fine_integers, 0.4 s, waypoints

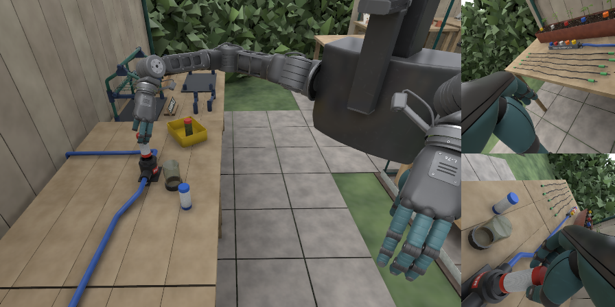R 495 -506 159, 33 -19 -93, 49 87 0, 24, tips 15 28 124, 25 67 125, 7 68 125, -10 42 56. L 448 215 283, 11 -7 -99, -97 -24 -9, 96, tips 15 12 123, 21 -106 124, 4 -106 125, -13 -107 122. Camera 801 243 614, -56 -60 -57, -73 69 -1
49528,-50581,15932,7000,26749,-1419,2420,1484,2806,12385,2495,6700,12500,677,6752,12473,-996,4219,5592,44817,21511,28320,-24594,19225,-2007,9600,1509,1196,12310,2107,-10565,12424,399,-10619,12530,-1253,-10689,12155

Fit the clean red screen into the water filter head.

49464,-50627,15407,6987,26772,-1408,959,2108,7019,10250,2072,4299,11596,528,4512,11457,-992,4182,5662,44835,21482,28326,-24602,19204,-2008,9600,1509,1197,12310,2107,-10565,12424,399,-10619,12530,-1253,-10689,12155
